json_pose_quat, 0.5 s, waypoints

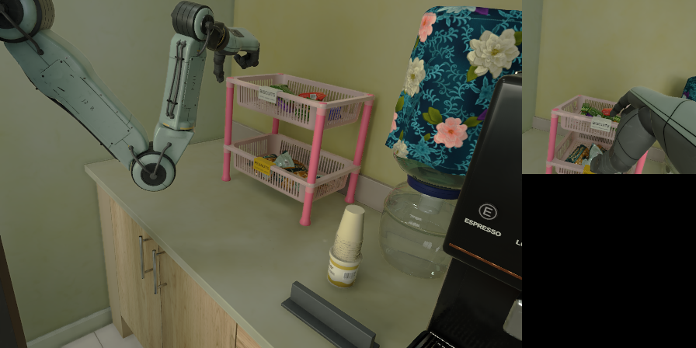R 552 -173 478, 52 33 -79, 85 -33 42, 61, tips 19 1 148, 19 111 150, 8 52 90, -13 49 79. Base. Camera -292 -818 632, 77 49 -40, 56 -82 8
{"arm": {"position": [0.552, -0.173, 0.478], "rotation": [0.030, 0.747, 0.580, 0.325], "gripper": 0.061, "thumb": [0.019, 0.001, 0.148], "index": [0.019, 0.111, 0.150], "middle": [0.008, 0.052, 0.090], "ring": [-0.013, 0.049, 0.079]}, "base": [0.000, 0.000, 0.000]}

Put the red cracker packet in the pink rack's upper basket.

{"done": true}
